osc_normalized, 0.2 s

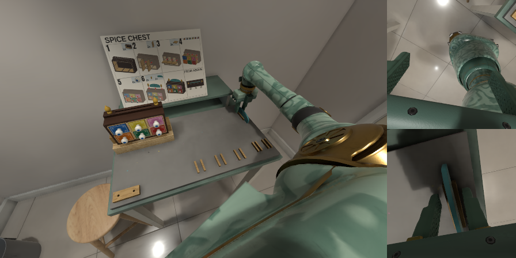R 440 -584 844, 0 -1 -100, -34 -94 1, 30. L 307 274 1086, 0 0 -100, 0 -100 0, 110. Base. Head -37 49. Camera 156 -48 1304, 53 -40 -75, -61 -80 0

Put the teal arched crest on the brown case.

[-0.003, 0.001, -0.006, 0.000, 0.000, 0.000, 0.45, 0.000, 0.000, 0.000, 0.000, 0.000, 0.000, -1.00, 0.000, 0.000, 0.000, 0.000, 0.000]
